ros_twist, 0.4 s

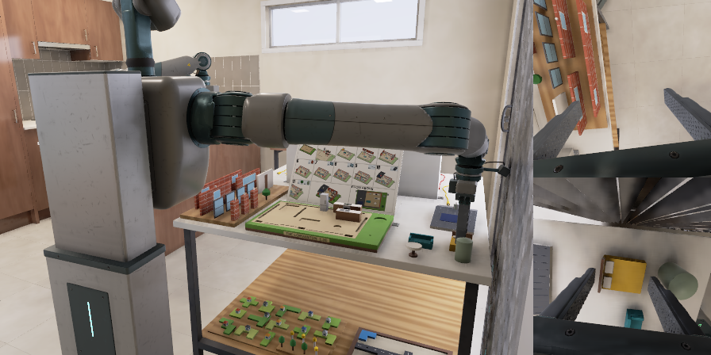R 471 -743 29, 0 1 -100, -99 11 0, 82. L 692 234 283, 0 0 -100, 0 100 0, 128. Base. Camera -719 -655 478, 89 39 -25, 39 -92 -2

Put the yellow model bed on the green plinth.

right_twist: {linear: {x: 0.000, y: -0.001, z: -0.037}, angular: {x: -0.01, y: 0.00, z: -0.01}}
right_gripper: {position: 0.082}
left_twist: {linear: {x: 0.000, y: 0.000, z: 0.000}, angular: {x: 0.00, y: 0.00, z: 0.00}}
left_gripper: {position: 0.128}
cmd_vel: {linear: {x: 0.000, y: 0.000}, angular: {z: 0.000}}
